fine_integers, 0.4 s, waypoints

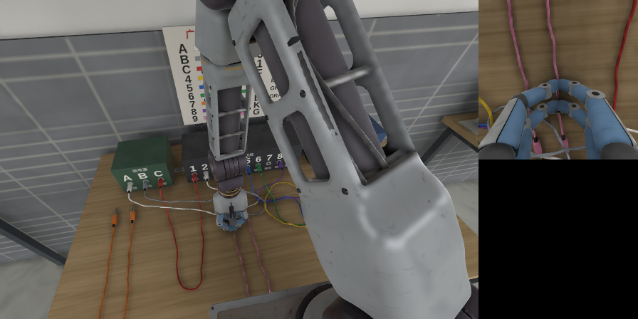R 572 144 12, -10 -1 -100, 1 100 -1, 0, tips 18 -5 145, 18 5 145, -18 4 142, -18 -6 142. Base. Head -10 47. Camera 251 176 637, 68 -12 -73, -17 -99 0
57162,14382,1154,-188,-30435,96,0,1817,-457,14483,1842,496,14489,-1842,434,14154,-1842,-556,14157,0,0,0,-1713,8162

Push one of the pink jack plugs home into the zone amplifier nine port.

55493,15379,1670,-124,-30411,-57,4,1823,2289,12670,1842,-3288,11562,-1842,-2452,12142,-1842,2439,12155,-1,7,0,-1705,8166
